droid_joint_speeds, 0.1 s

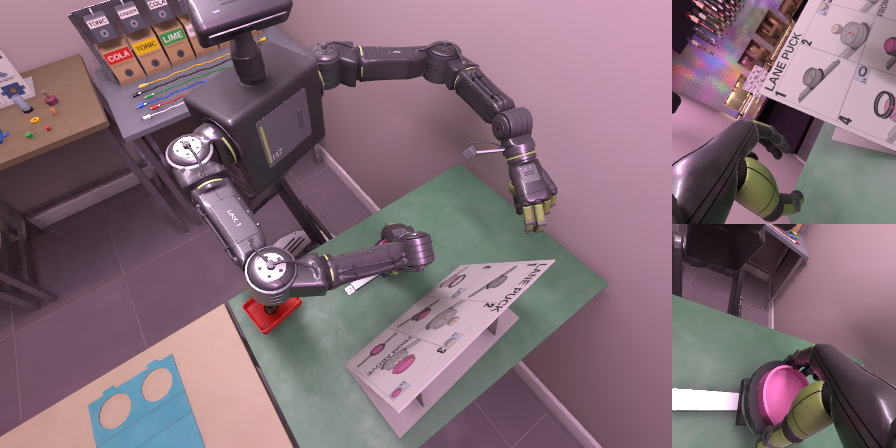R joints 82 18 -95 75 121 -76 -87, 435 -8 68, 1 -1 -100, -74 68 -2, 96, tips 16 -9 124, 21 103 125, 3 103 125, -13 100 122, -28 98 106. L joints 85 45 -83 79 85 -37 -19, 668 197 196, 40 -1 -92, -62 73 -28, 50, tips 15 -14 124, 24 -78 125, 6 -79 126, -10 -40 66, -21 -39 59. Torso joints 460. Base. Camera 627 -401 870, -38 39 -83, 78 63 -6

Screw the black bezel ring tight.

[0.14, 0.59, -0.26, 1.07, -0.73, 1.49, 2.31, 0.14, 0.000, 0.000, 0.000, 0.000, 0.000, 0.000, 0.000, 0.000, 0.000, 0.000, 0.000, 0.000, 0.000, 0.000, 0.000, 0.00, -0.01, 0.00, -0.02, 0.01, 0.00, -0.01, 0.48, 0.000, 0.000, 0.000, 0.000, 0.000, 0.000, 0.000, 0.000, 0.000, 0.000, 0.000, 0.000, 0.000, 0.000, 0.000, 0.000, 0.000, 0.000, 0.00]
